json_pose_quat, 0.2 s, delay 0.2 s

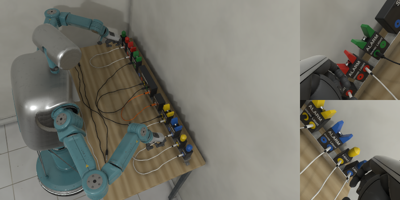R 448 -418 161, -1 -21 -98, 100 -2 -1, 13, tips 18 28 107, 18 67 108, 6 44 74. L 501 363 161, 3 19 -98, -99 10 -1, 12, tips 18 -28 106, 17 -66 108, 6 -44 74. Base. Camera 78 -848 1295, 33 50 -80, 90 -41 11
{"right": {"position": [0.448, -0.418, 0.161], "rotation": [0.072, 0.711, 0.695, -0.078], "gripper": 0.013, "thumb": [0.018, 0.028, 0.107], "index": [0.018, 0.067, 0.108], "middle": [0.006, 0.044, 0.074]}, "left": {"position": [0.501, 0.363, 0.161], "rotation": [0.077, -0.668, 0.738, 0.061], "gripper": 0.012, "thumb": [0.018, -0.028, 0.106], "index": [0.017, -0.066, 0.108], "middle": [0.006, -0.044, 0.074]}, "base": [0.000, 0.000, 0.000]}

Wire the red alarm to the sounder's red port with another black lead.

{"right": {"position": [0.442, -0.434, 0.154], "rotation": [0.070, 0.726, 0.679, -0.078]}, "left": {"position": [0.498, 0.384, 0.154], "rotation": [0.075, -0.679, 0.727, 0.068]}}
